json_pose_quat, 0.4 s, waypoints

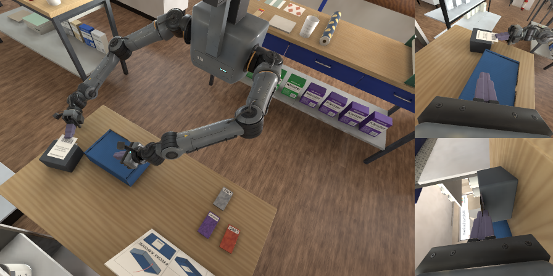R 710 -384 78, 77 64 -6, -5 -4 -100, 0. L 675 -82 162, 24 -78 -58, -96 -30 0, 0. Base. Camera 853 360 944, -51 -20 -84, -53 84 12
{"right": {"position": [0.710, -0.384, 0.078], "rotation": [0.621, -0.658, 0.310, -0.292], "gripper": 0.000}, "left": {"position": [0.675, -0.082, 0.162], "rotation": [0.272, 0.715, -0.527, 0.370], "gripper": 0.000}, "base": [0.000, 0.000, 0.000]}

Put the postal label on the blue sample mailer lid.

{"right": {"position": [0.706, -0.383, 0.111], "rotation": [0.620, -0.658, 0.311, -0.294]}}
